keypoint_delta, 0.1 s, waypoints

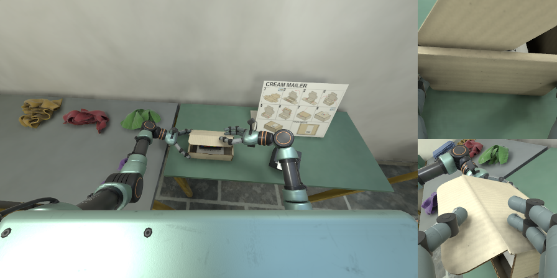R 73 529 349, -89 33 31, 43 38 82, 46, tips 0 -32 145, 12 31 146, -12 31 147. L -98 679 393, 88 47 -6, -7 0 -100, 126, tips 0 85 140, 12 -75 145, -12 -74 146. Base. Head 0 58. Camera 713, 0 85 53, 100 0 0

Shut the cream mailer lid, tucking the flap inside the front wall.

R500506495503512499495489501t500500500i500500500m500499499 L507500500498500498501500498t500468510i500521506m500531507 B500499500 E502500
